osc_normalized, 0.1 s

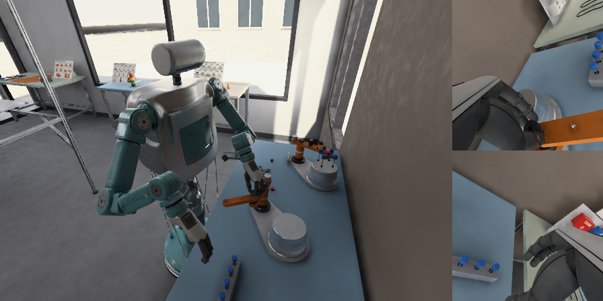R 450 -395 253, 0 0 -100, 98 -20 0, 59, tips 15 10 124, 21 84 125, 4 84 126. L 453 -46 210, 3 -5 -100, -93 36 -5, 16, tips 15 -28 125, 22 -57 125, 4 -61 125. Base. Camera 761 -677 852, -49 70 -53, 83 56 -3

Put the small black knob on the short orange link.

[0.000, 0.000, 0.000, 0.000, 0.000, 0.000, -0.23, 0.000, 0.000, 0.000, 0.000, 0.000, 0.000, 0.000, 0.000, 0.000, -0.001, 0.000, -0.017, 0.000, 0.000, 0.000, 0.97, 0.000, 0.000, 0.000, 0.000, 0.000, 0.000, 0.000, 0.000, 0.000, 0.000, 0.000, 0.000]
